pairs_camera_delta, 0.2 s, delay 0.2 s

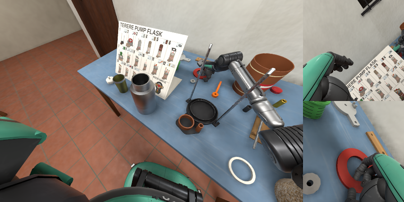R 324 -140 630, 7 59 81, 7 -81 58, 6, tips 18 31 107, 18 61 108, 7 44 69, -10 40 62, -21 39 56. L -247 -284 201, 36 36 86, -72 69 2, 96, tips 15 12 123, 21 -106 124, 4 -106 125, -13 -107 122, -28 -104 102. Base. Head 19 41. Camera 449, -8 -58 -81

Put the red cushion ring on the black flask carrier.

R: position x=-2 y=-17 z=-23 grip=-6 thumb thumb_x=+1 thumb_y=+3 thumb_z=-2 index index_x=+1 index_y=-4 index_z=-2 middle middle_x=+0 middle_y=+0 middle_z=-4 ring ring_x=+0 ring_y=+0 ring_z=-4 little little_x=+0 little_y=+0 little_z=-3 | L: position x=+0 y=+0 z=+0 | base forward=+0 left=+0 turn_left=+0.0
